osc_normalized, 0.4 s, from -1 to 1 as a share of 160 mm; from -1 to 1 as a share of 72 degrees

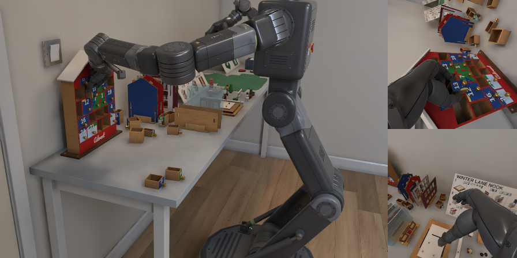R 383 -461 337, 0 50 -87, 100 0 0, 96, tips 15 -12 123, 21 106 124, 4 106 125, -13 107 122, -28 104 102. L 608 290 242, 61 1 -79, -1 100 0, 17, tips 15 -23 124, 16 -66 125, 7 -44 63, -10 -43 56, -22 -42 51. Base. Camera -179 1388 587, 32 -88 -35, -94 -35 3

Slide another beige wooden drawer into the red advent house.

[0.000, 0.000, 0.000, 0.000, 0.000, 0.000, -1.00, 0.000, 0.000, 0.000, 0.000, 0.000, 0.000, 0.000, 0.000, 0.000, 0.000, 0.000, 0.000, 0.000, 0.000, 0.000, -0.251, -0.094, -0.081, 0.000, 0.000, 0.000, 0.43, -0.001, 0.034, 0.000, -0.008, -0.054, 0.000, -0.006, 0.010, 0.060, 0.001, 0.016, 0.041, 0.003, 0.014, 0.032, 0.000, 0.000, 0.000]
